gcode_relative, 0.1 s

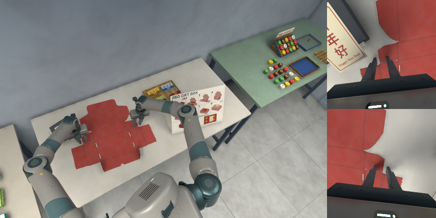R 726 -195 15, 0 11 -99, 0 -99 -11, 35. L 726 183 15, 0 -12 -99, 0 -99 12, 35. Base. Camera -23 122 1438, 47 -32 -83, -40 -91 12

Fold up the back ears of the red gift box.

T1 G91 G1 X0.0 Y1.6 Z0.4 A0.0 B0.0 C0.0 S34.5
T2 G91 G1 X0.2 Y-1.8 Z-0.1 A0.0 B0.0 C0.0 S34.0
